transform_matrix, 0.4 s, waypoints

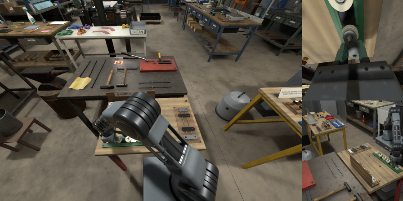R 306 390 52, 0 0 -100, -100 0 0, 28. Base. Camera 18 163 724, 66 -3 -75, -5 -100 0
matrix: 0.004 -1.000 -0.002 0.306 -1.000 -0.004 -0.004 0.390 0.004 0.002 -1.000 0.052; gripper: 0.028
base: 0.000 0.000 0.000

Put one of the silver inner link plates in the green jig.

matrix: 0.002 -1.000 -0.002 0.306 -1.000 -0.002 -0.007 0.389 0.007 0.002 -1.000 0.052; gripper: 0.041
